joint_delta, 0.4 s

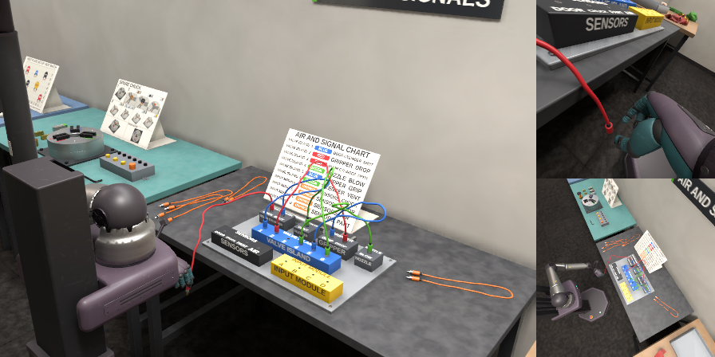R joints -97 101 -52 93 53 37 115, 402 226 726, 29 7 -95, 26 -97 0, 13, tips 15 27 124, 15 67 126, 6 43 74, -10 40 66, -21 39 59. Torso joints 782. Base. Camera -502 -912 1726, 69 60 -40, 66 -75 2

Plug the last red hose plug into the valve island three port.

R503506503493501497502499t500500500i500500500m500500500r500500500l499500500
